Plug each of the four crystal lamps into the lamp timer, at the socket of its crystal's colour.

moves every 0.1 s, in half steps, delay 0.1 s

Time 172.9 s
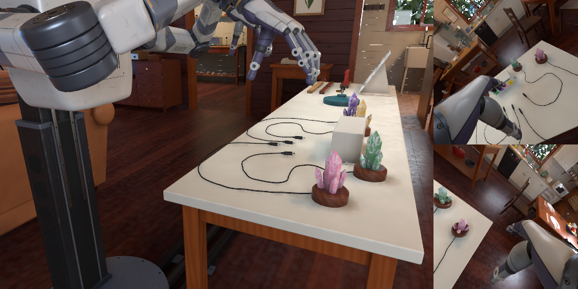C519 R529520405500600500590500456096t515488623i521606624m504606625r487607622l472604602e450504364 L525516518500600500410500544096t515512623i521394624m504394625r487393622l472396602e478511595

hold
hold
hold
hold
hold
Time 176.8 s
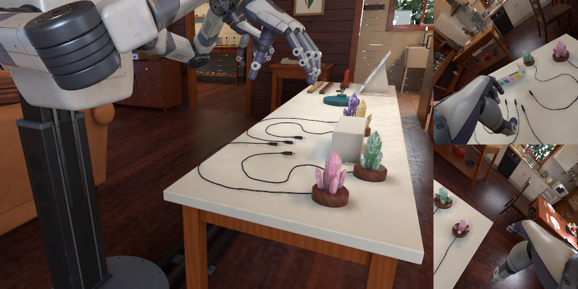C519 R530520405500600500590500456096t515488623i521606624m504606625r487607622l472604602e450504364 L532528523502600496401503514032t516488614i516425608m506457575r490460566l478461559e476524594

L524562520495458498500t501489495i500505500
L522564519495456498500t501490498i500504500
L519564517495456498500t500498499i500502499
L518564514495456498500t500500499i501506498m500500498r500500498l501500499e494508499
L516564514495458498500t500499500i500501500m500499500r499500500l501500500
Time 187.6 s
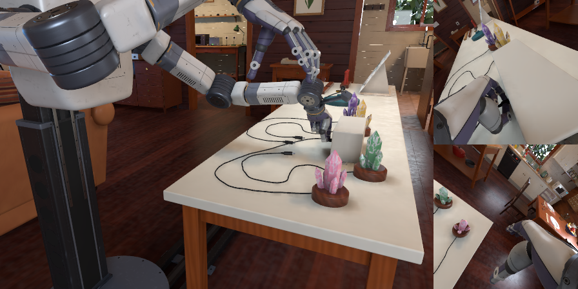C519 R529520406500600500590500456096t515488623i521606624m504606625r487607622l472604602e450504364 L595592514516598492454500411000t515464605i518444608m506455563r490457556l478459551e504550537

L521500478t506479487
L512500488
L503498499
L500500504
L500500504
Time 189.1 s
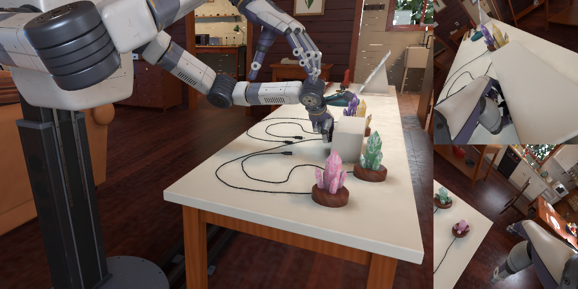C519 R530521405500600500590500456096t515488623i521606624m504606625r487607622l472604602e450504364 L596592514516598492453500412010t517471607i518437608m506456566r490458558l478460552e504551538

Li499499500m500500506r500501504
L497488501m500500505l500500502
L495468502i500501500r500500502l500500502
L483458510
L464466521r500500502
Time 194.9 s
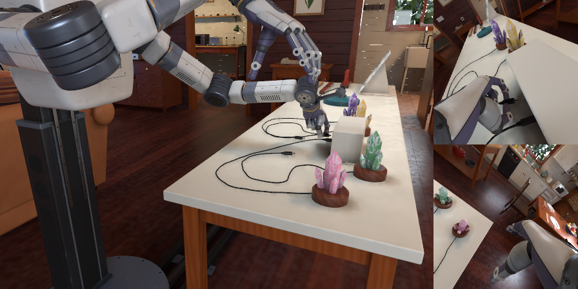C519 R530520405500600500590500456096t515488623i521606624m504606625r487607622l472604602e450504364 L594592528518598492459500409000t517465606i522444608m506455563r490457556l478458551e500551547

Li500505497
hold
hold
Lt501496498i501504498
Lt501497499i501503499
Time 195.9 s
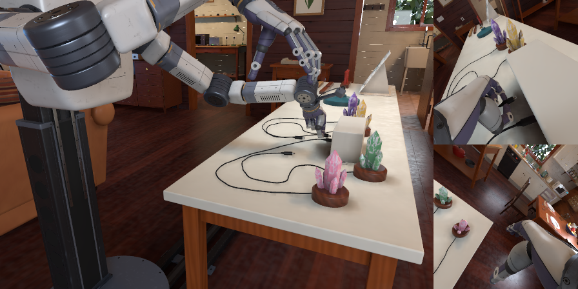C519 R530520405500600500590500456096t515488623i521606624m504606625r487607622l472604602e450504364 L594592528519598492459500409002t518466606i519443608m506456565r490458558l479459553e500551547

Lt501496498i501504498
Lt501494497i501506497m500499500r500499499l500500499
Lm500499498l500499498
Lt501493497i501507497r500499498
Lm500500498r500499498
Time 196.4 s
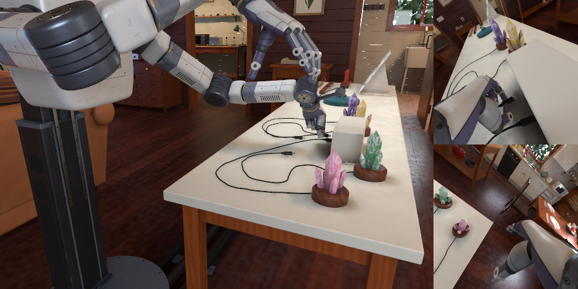C519 R530520405500600500590500456096t515488623i521606624m504606625r487607622l472604602e450504364 L594592528519598492459500409001t518466606i519444608m506455564r490457557l478459552e500551547

Li501506497l500499499
Lm500500499
hold
L508500497502504501500
L515498496503510503500
L521498492
L518498493
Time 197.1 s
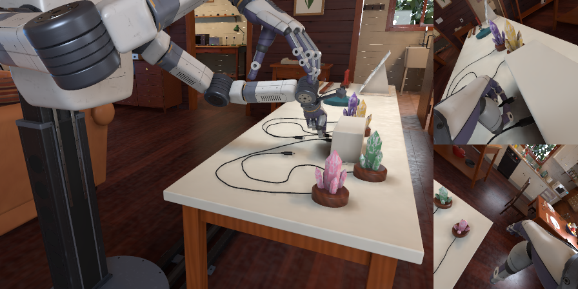C519 R530520405500600500590500456096t515488623i521606624m504606625r487607622l472604602e450504364 L596592528517598492456500410001t518466606i519444608m506455563r490457556l478458551e502550545

L517500492500502500500
L512500492
L511500490
L509500489
L509498491t501492497i502508496
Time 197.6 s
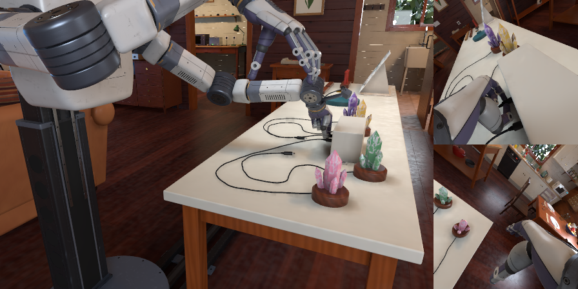C519 R529520405500600500590500456096t515488623i521606624m504606625r487607622l472604602e450504364 L599592526516598492455500411001t518465606i518444608m506455563r490457556l478458551e504549542

Lt501491496i502509495
Lt502489495i502510494
Lt502488494i502512493
Lt502487493i502513492
L508500492t503482489i504518488
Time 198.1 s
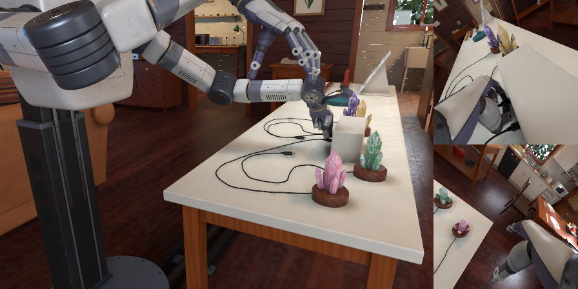C519 R529520405500600500590500456096t515488623i521606624m504606625r487607622l472604602e450504364 L599592526517598492455500411000t517464606i518444608m506455563r490457556l478458551e504549542

L512500488t504479487i505520485
L516500483t504479487i505521485
L521500478
L521500477
L519500478
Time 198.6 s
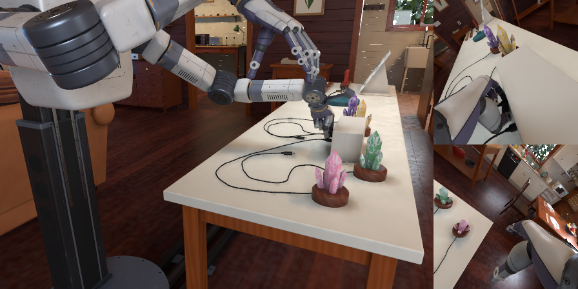C519 R529520406500600500590500456096t515488623i521606624m504606625r487607622l472604602e450504364 L601592525516598492456500410000t516463605i518443608m506455563r490457556l478458551e505548539

L513498486
L505498498
L501498503
L501498503
hold
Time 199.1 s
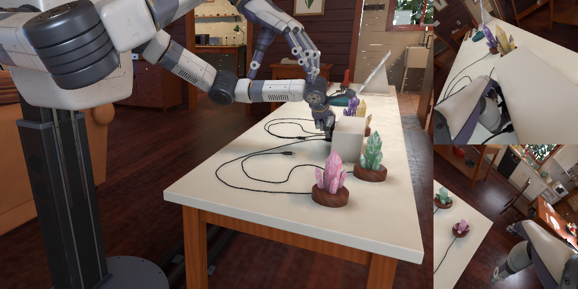C519 R529520405500600500590500456096t515488623i521606624m504606625r487607622l472604602e450504364 L601592525517598492455500411000t516464605i519444608m506455563r490457556l478458551e505548540

hold
Lt503483489i504518488
Lt501493496i501507496
Lt500501500i500499500
Lt500503501i500497500
Lt500504501i499495500
Lt501506501i499493499m500501504r500500503l500500502
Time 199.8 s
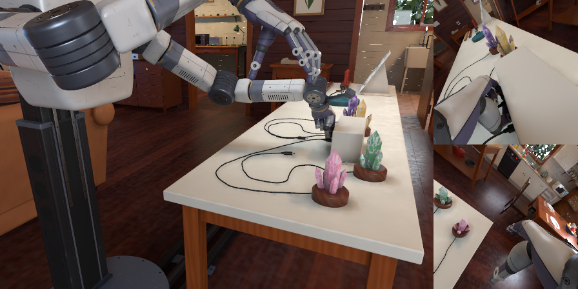C519 R529520405500600500590500456096t515488623i521606624m504606625r487607622l472604602e450504364 L601592525517598492455500411004t516467606i518440608m506455563r490457556l478458551e505548540

Li499495499m500501507r500502506l501502505
Lt502501500i500498500m500501507r500501504l501503504
L500498500m500500506r500503504l501502504
L497482501t501499499m500500504r500502504l500500503
L491462505
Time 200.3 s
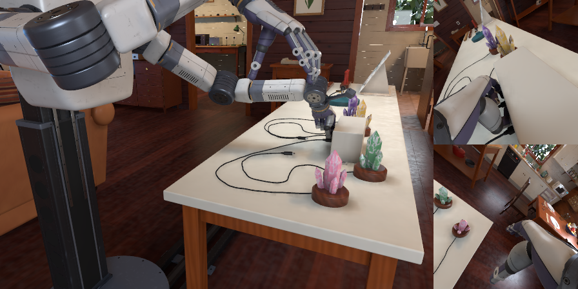C519 R530521405500600500590500456096t515488623i521606624m504606625r487607622l472604602e450504364 L601591525517598492455500411009t518470607i518436608m506457573r490460563l478461557e505548540

L473460521500496500500l500500502e490496542
L452472538500494500500m500500501r500499502
L434488556498492499500
L421494565498490499500
L413498573498488499500
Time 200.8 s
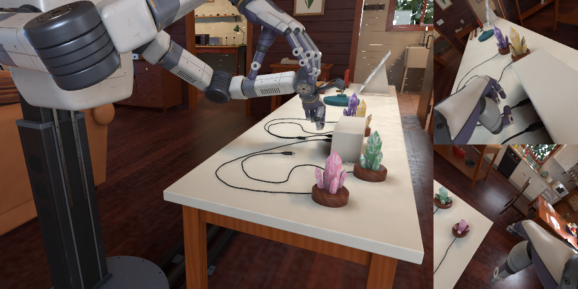C519 R530521405500600500590500456096t515488623i521606624m504606625r487607622l472604602e450504364 L590585534518598492459500409008t518470606i518436608m506457574r490459566l478461559e498550554

L413500573498488499500
L421504565499490497500
L433506558498492499500e445494570
L451510542500494500500e459492552
L467512529500494500500
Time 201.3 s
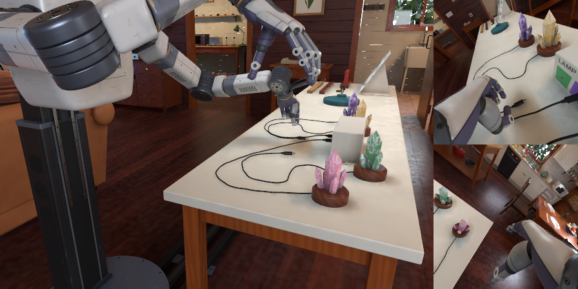C519 R529520405500600500590500456096t515488623i521606624m504606625r487607622l472604602e450505364 L573586549520598493466500406008t518470606i518436608m506457574r490459566l478461559e484550572

L481510513
L493504506
hold
hold
hold
hold
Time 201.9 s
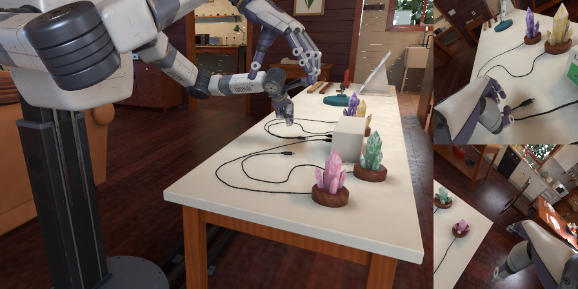C519 R530520405500600500590500456096t515488623i521606624m504606625r487607622l472604602e450505364 L570587550520598493468500405008t518470606i518436608m506457574r490459566l478461559e482550574

L519512491t500502501i500499500
L536526483500502500500
L545542478
L539548482t500501500
L525548487
L514544493500502500500
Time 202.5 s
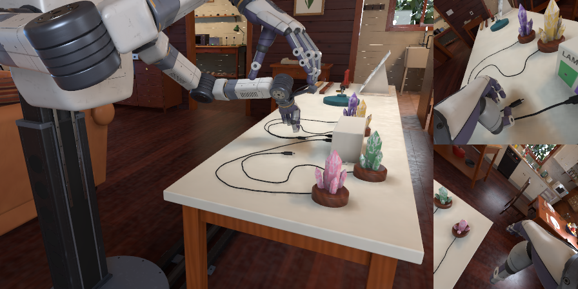C519 R530521405500600500590500456096t515488623i521606624m504606625r487607622l472604602e450505364 L578595547520598493467500406011t518472607i518435608m506457574r490459566l478461559e487554566

L505536498
L503528499
L500516500
hold
hold
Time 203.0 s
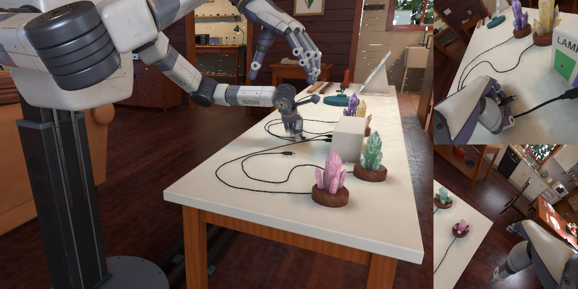C519 R529520405500600500590500456096t515488623i521606624m504606625r487607622l472604602e450505364 L579601546520598493466500406011t518472606i518435608m506457574r490459566l478461559e486555564

hold
Lt499495500i500505500
Lt500495500
Li501505500
Li501505500
Lt499498500i500505500
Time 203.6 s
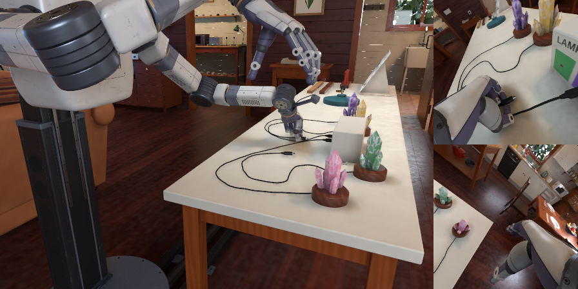C519 R529520405500600500590500456096t515488623i521606624m504606625r487607622l472604602e450505364 L579601546520598493466500406004t518467606i519441608m507457574r490459566l478461559e486555564

Lt499502500i500505500
Lt499499499i500503499r500500499
Lt500492497i501507496m500500497r500500497l501500498
Lt501486494i502511493
Lt502486494i503512493m500500497r500500497l501499497
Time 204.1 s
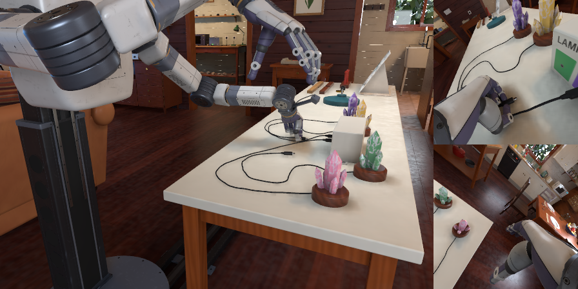C519 R529520405500600500590500456096t515488623i521606624m504606625r487607622l472604602e450505364 L579601546520598493466500406000t518466605i519444607m507457572r490459564l479461558e486555564

L500498500t501486494i502512493m500500497r500500497
L500484500m500500497l500500498
L500472489i503513493m500500497r500500497l500500498
L500460471t501490495i501510495m500500497l500500498
L498460445500502500500t501494497i500507497m500500497r500500497l500499498e520494480
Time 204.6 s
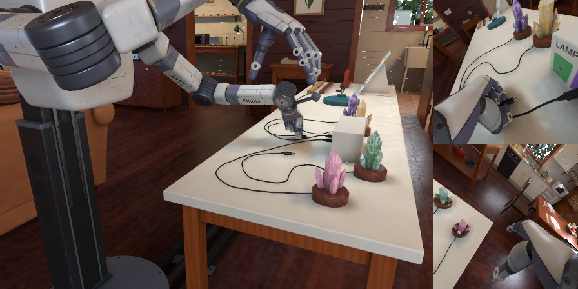C519 R530520405500600500590500456096t515488623i521606624m504606625r487607622l472604602e450505364 L579597544520598493466500406000t517465606i519444608m507457567r490460560l479460554e487555564

L497466422500504500500i501507497m500500497l500499498
L497474409500506500500m500500497r500499498l500499498
L497482403500506500500m500499498l500499498
L502488402500506500500
L505494401500506500500m500499499r499499499
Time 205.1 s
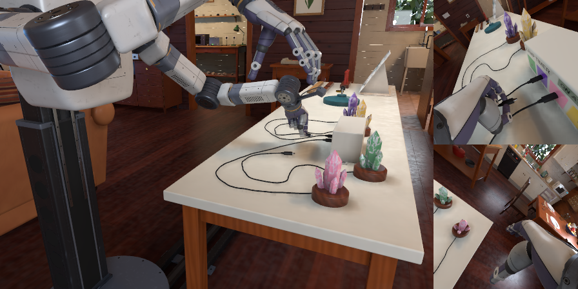C519 R530520405500600500590500456096t515488623i521606624m504606625r487607622l472604602e450504364 L579591524520598492463500407001t517466606i518444608m507456563r491459557l478458551e493556553

L508502407
L514506419500504500500
L520508441500504500500r500499499
L522508461
L516506479
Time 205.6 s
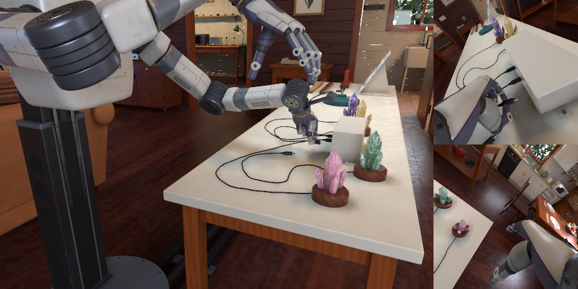C519 R530521405500600500590500456096t515488623i521606624m504606625r487607622l472604602e450504364 L582592507519598492460500409001t517466606i518444608m507455563r490457556l478458551e498557539

L509504491
hold
hold
hold
L509500500501490503500e514488482
L517498497502480505500e525480463
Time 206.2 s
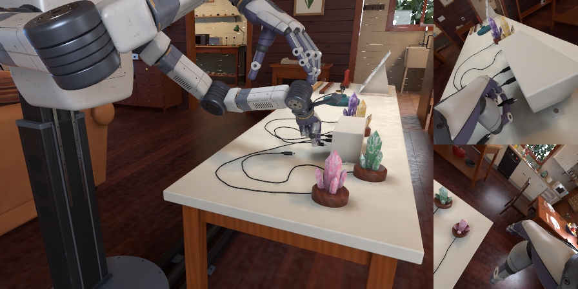C519 R529520405500600500590500456096t515488623i521606624m504606625r487607622l472604602e450504364 L583592506519598492461500408001t517466606i518444608m507455563r490457556l478458551e499556537

L521498492502482505500
L519498491
L515500491
L512498492
L510500491
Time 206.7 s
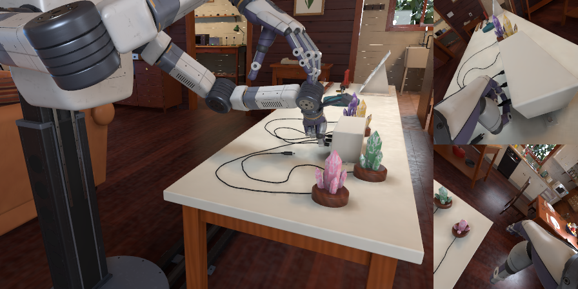C519 R529520405500600500590500456096t515488623i521606624m504606625r487607622l472604602e450504364 L587592504517598494468500405001t517466606i518444608m507455563r490457556l478458551e503553530

L510500491
L509500491t502492496i502509495
Lt503491496i502510494
Lt503489495i502511493
Lt504488494i503512492
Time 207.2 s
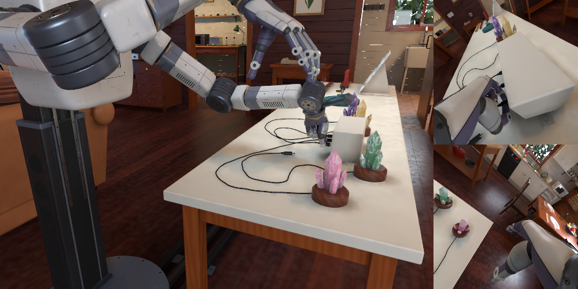C519 R529520406500600500590500456096t515488623i521606624m504606625r487607622l472604602e450504364 L588592503517598494468500405000t516465606i519444608m507455563r490457556l478458551e504552529

Lt504487493i503513492
L508500492t504481489i504519487
L513500490t505479487i505521485
L517500486t505478487
L522498481
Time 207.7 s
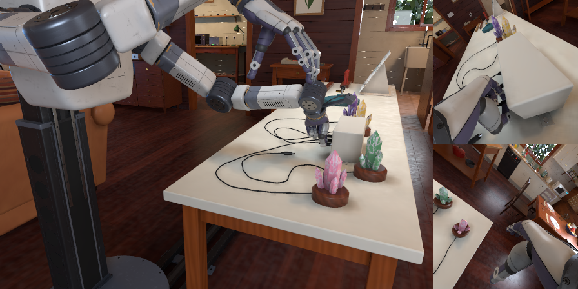C519 R529520406500600500590500456096t515488623i521606624m504606625r487607622l472604602e450504364 L589592503517598495469500405000t515464605i519444608m507455563r490457556l478458551e504552528

L522498479
L521500478
L515500487
L503500499
L500498504
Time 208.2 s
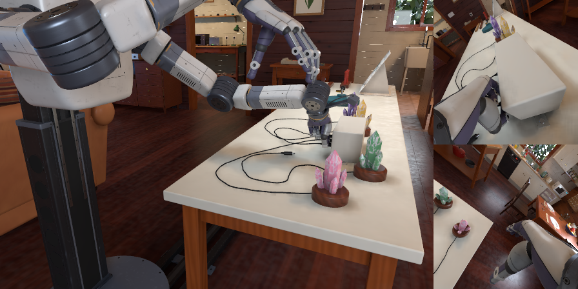C519 R529520406500600500590500456096t515488623i521606624m504606625r487607622l472604602e450504364 L590592502517598494469500405000t513463605i518444608m507455563r490457556l478458551e505551526

L500498504
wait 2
Lt505484490i504517489
Lt501494497i501506497
Lt500501500i500499500
Lt500503500i500497500
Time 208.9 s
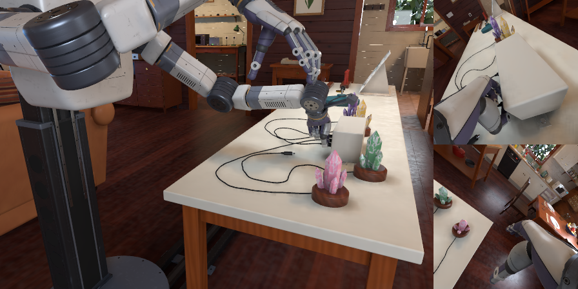C519 R529520405500600500590500456096t515488623i521606624m504606625r487607622l472604602e450504364 L590592502517598494468500405001t514465606i518444609m507455563r490457556l478458551e504552527

Lt500504500i499495499
Lt502506500i499492499m500501505r500500503l500502504
Lt503505500i499495499m500502507r500501504l500501503
Lt503501500i500498500m500502507r500502507l501502506
L498498499m500500506r500501504l500500503
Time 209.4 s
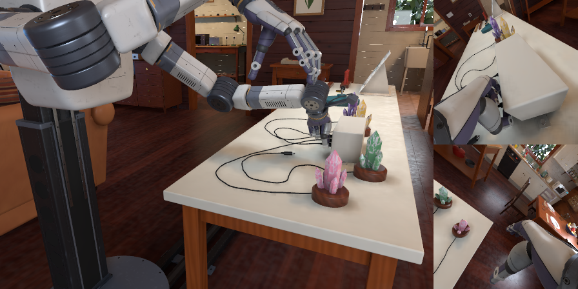C519 R530520405500600500590500456096t515488623i521606624m504606625r487607622l472604602e450504364 L590592503517598494468500405010t516472606i518436607m507457569r490459561l478460555e504552527

L496480500t501498500m500499504r500499503l500500503
L488462503m500499503r500500502l500500502
L466460507r500500502
L440474506500502500500
L413488507500504500500r500501501l501500501e462534560
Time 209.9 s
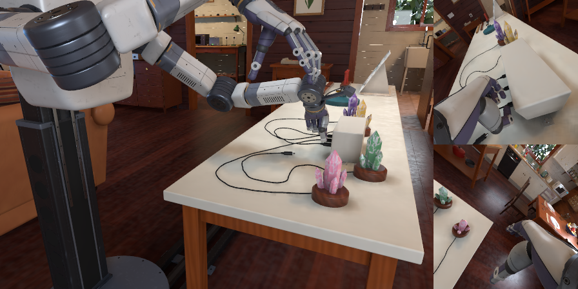C519 R530521405500600500590500456096t515488623i521606624m504606625r487607622l472604602e450504364 L585586503518598494468500405008t517470606i518436608m507457574r490459565l478460558e503553532

L402492509499506497500r500501501e456536566
L413498507r500501501l500501501e460528555
L433500503498504499500
L451502502
L457500498500504500500e496488540
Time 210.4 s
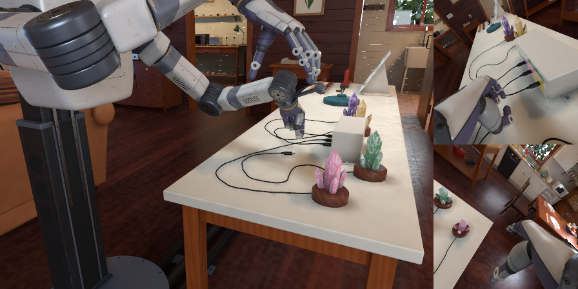C519 R529520405500600500590500456096t515488623i521606624m504606625r487607622l472604602e450504364 L567585505519598493464500407008t517470606i518436608m507457574r490460566l478461560e494559543

L453502501e520444573
L441504509500504500500l501500500e524430585
L433510514e512440576
L441512509e500466548
L459512504499502502500e499480528
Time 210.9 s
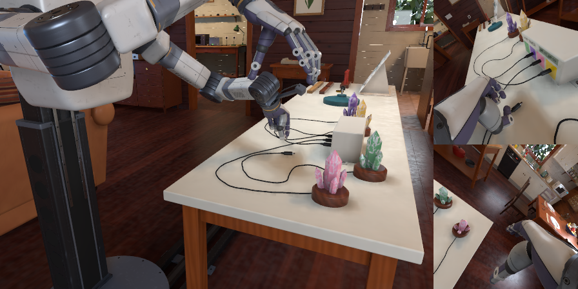C519 R529520405500600500590500456096t515488623i521606624m504606625r487607622l472604602e450504364 L553586506520598493462501407008t517470606i518436608m507457574r490460566l479461560e497548559

L480508500
hold
hold
hold
hold
L519526496500494500500t500502500i499498500
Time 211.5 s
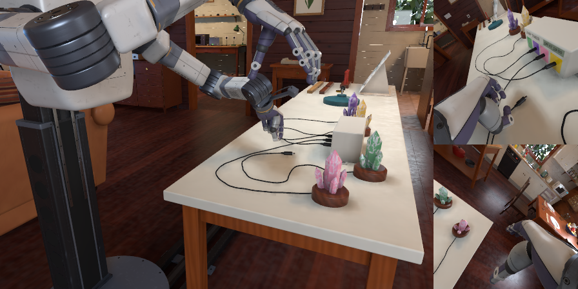C519 R530520405500600500590500456096t515488623i521606624m504606625r487607622l472604602e450504364 L551587506519598492462500408008t517470606i518436608m507457574r490460566l479461560e496547560

L536550492500488500500
L536566492500486500500i500499500
L522560495501488498500
L509548500501492498500
L502532501
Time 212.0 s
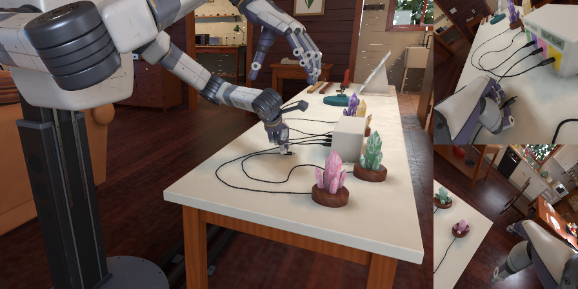C519 R530521405500600500590500456096t515488623i521606624m504606625r487607622l472604602e450504364 L557599505520598494470500405011t517471606i518435608m507457574r490460566l479461560e496552554

L500516500
hold
hold
Lt500496501i500505500
hold
Li500505500
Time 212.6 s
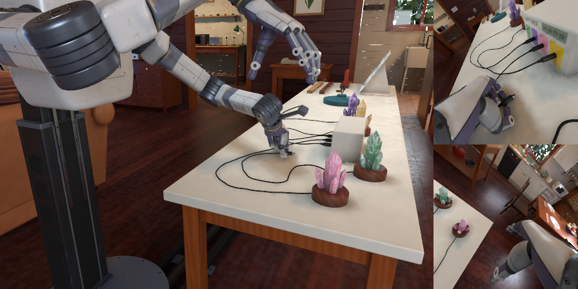C519 R529520405500600500590500456096t515488623i521606624m504606625r487607622l472604602e450504364 L557601505520598494470500404008t517470606i518437608m507457574r490460566l479461560e496553553

Lt500497500i500505500
Li501505500
Lt500498500i501505500
Lt500500499i500502499
Lt501494497i501506496m500500498r500500498l500499498
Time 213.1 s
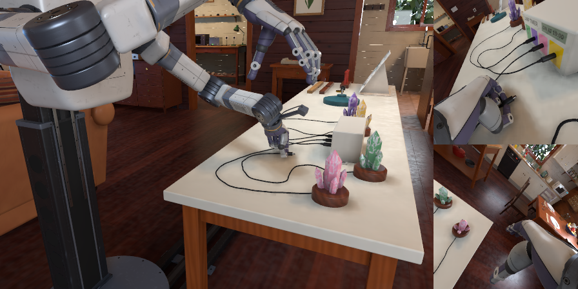C519 R529520405500600500590500456096t515488623i521606624m504606625r487607622l472604602e450504364 L557601505520598494470500404003t518467606i519443608m507457574r490460566l479461560e496553553

Lt501488494i502510493m500500497r500500497l500500497
L499504502t501488495i502511494m500500497r500500497l501500497
L499500502t501487495i502512494m500500497r500500497l501500497
L499490502m500500497r500500497
L503478503m500500497r500500497l500500498
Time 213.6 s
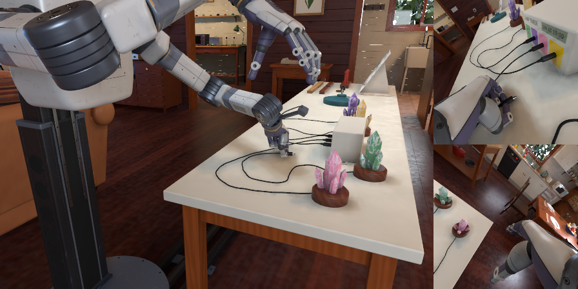C519 R529520405500600500590500456096t515488623i521606624m504606625r487607622l472604602e450504364 L557601505520598494470500404000t517465605i521444607m507456570r490460562l479461556e496553553

L519466517498504499500t502490495i499510494m500500497r500500497l500500498e510476517
L536462533498508499500t503494497i498506497m500500497l500499498e511466529
L555466553500510500500t503495498i499505498m500500497r500499497l500499498e510460537
L567472567500512500500m500500497l500499498
L574478575500514500500m500499498
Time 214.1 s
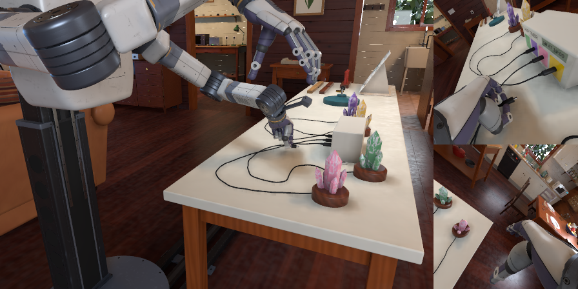C519 R529520405500600500590500456096t515488623i521606624m504606625r487607622l472604602e450504364 L564594512520598493466500406001t518466606i519444608m507456565r490460558l479460552e498546560

L576482575500514500500m500499498r499499499l500499499
L577488574500514500500t502494496i501506496
L578492572500514500500t501492495i501507495r499498499
L579496573500514500500t501491495i501508495
L582500567500514500500t501490495i501510495e512478503
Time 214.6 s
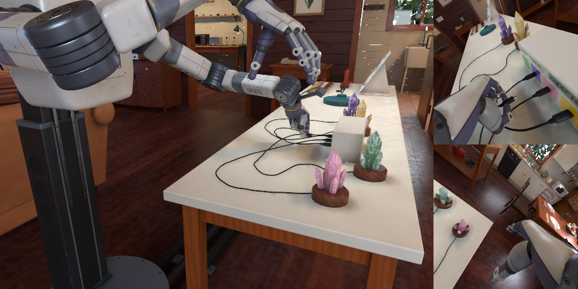C519 R529520405500600500590500456096t515488623i521606624m504606625r487607622l472604602e450504364 L582591529518598491455500411001t518465606i519444607m507455563r490458556l478459551e499540565

L578504556501512498500t501489494i502511494e517482492
L569506542501510498500t502487493i503512493
L553508519501508498500
L539508506501506498500t502486493i503513492
L521506498
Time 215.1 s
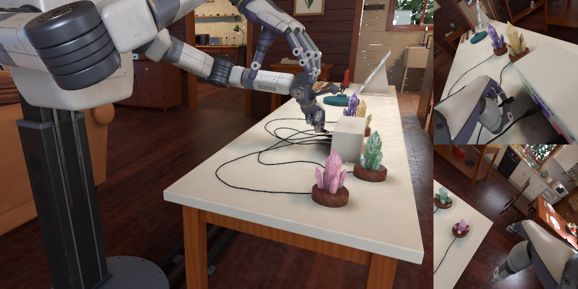C519 R530520405500600500590500456096t515488623i521606624m504606625r487607622l472604602e450504364 L598592539517598489448500415000t518465605i519444608m507455562r490457556l478459551e503537561

Lt501490496i502510495
Lt501494498i501506498
Li501506497
L500500500
L505500498499496502500t501493497
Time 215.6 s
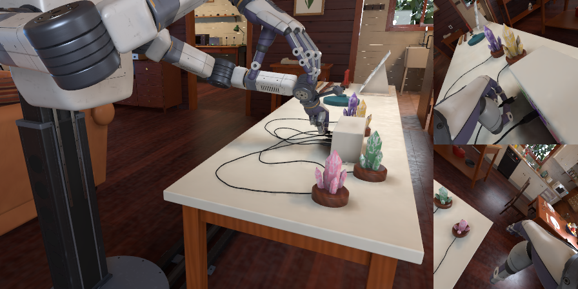C519 R530520405500600500590500456096t515488623i521606624m504606625r487607622l472604602e450504364 L600592539518598489447500415001t518466606i518444608m507455562r490457556l478459551e503538560

L512498497500486504500
L518498493502484505500
L519498491
L517500490502496501500
L513500490
